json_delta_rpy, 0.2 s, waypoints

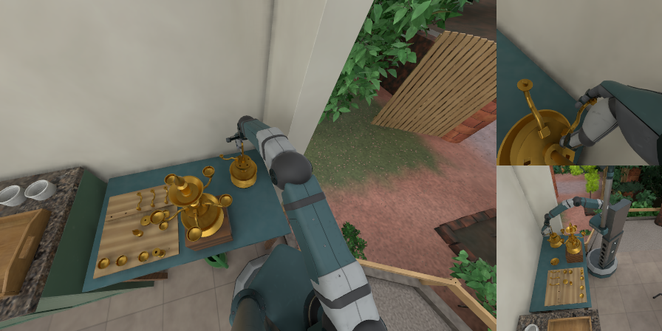R 410 624 189, -16 -18 -97, 54 81 -24, 70, tips 15 5 125, 21 78 126, 4 102 125. Base. Head 40 56. Camera -5 219 895, 43 36 -83, 64 -77 0

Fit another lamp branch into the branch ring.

{"arm": {"position": {"x": 0.1, "y": 0.0, "z": 0.6}, "grip": 0.71, "thumb": {"thumb_x": 1.0, "thumb_y": -1.0, "thumb_z": -1.0}, "index": {"index_x": 0.0, "index_y": 9.0, "index_z": 0.0}, "middle": {"middle_x": 0.0, "middle_y": 8.0, "middle_z": -1.0}}}
